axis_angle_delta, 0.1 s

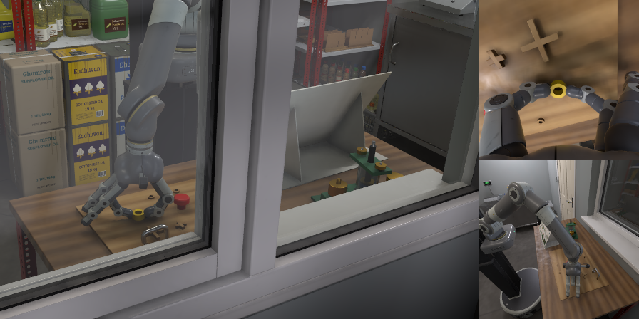R 548 -383 836, -2 -3 -100, -37 -93 4, 24, tips 0 -27 157, 30 119 162, 0 21 159, -30 119 162. Base. Camera 1800 -945 1641, -75 51 -43, 54 84 6

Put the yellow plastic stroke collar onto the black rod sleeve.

position: 0.0 0.1 1.3; gripper: 0.9; thumb: 0.0 0.2 -0.1; index: 0.0 -0.8 0.6; middle: 0.0 -0.4 0.0; ring: 0.0 -0.8 0.6
base: 0.0 0.0 0.0
